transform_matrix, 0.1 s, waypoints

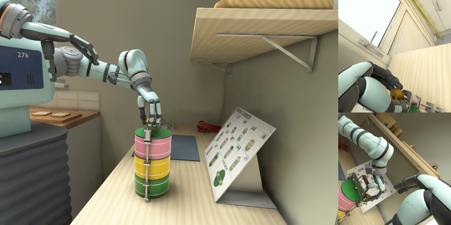R 382 -27 1267, 27 33 -91, 58 70 42, 81, tips 13 -10 103, 20 89 104, 5 90 105. L 494 127 1123, 0 0 -100, -94 34 0, 19, tips 13 -22 104, 20 -52 105, 5 -55 106. Base. Camera 768 -348 1259, -39 90 -19, 91 41 4
right matrix: -0.769 0.580 0.270 0.382 0.640 0.696 0.325 -0.027 0.000 0.423 -0.906 1.267; gripper: 0.081; thumb: 0.013 -0.010 0.103; index: 0.020 0.089 0.104; middle: 0.005 0.090 0.105
left matrix: -0.339 -0.941 0.000 0.494 -0.941 0.339 -0.003 0.127 0.002 -0.001 -1.000 1.123; gripper: 0.019; thumb: 0.013 -0.022 0.104; index: 0.020 -0.052 0.105; middle: 0.005 -0.055 0.106
base: 0.000 0.000 0.000

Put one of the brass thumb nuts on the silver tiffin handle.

right matrix: -0.769 0.579 0.271 0.382 0.640 0.697 0.325 -0.027 -0.001 0.423 -0.906 1.267
left matrix: -0.339 -0.941 0.001 0.493 -0.941 0.339 -0.003 0.128 0.002 -0.001 -1.000 1.120; gripper: 0.002; thumb: 0.013 -0.026 0.103; index: 0.020 -0.049 0.105; middle: 0.005 -0.052 0.104
base: 0.000 0.001 -0.001
